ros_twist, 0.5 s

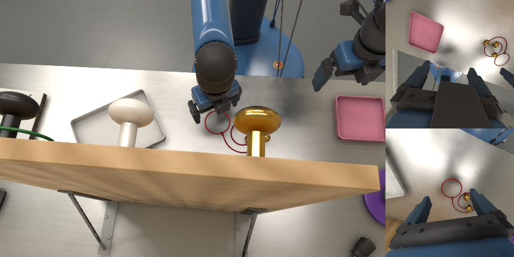R 520 -237 86, -1 0 -100, -32 95 0, 94. L 531 40 181, 0 0 -100, 0 -100 0, 94. Camera 794 -278 769, -32 -3 -95, 11 99 -7

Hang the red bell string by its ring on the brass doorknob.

right_twist: {linear: {x: 0.009, y: 0.011, z: -0.065}, angular: {x: 0.00, y: 0.00, z: 0.13}}
right_gripper: {position: 0.094}
left_twist: {linear: {x: 0.000, y: 0.000, z: 0.000}, angular: {x: 0.00, y: 0.00, z: 0.00}}
left_gripper: {position: 0.094}
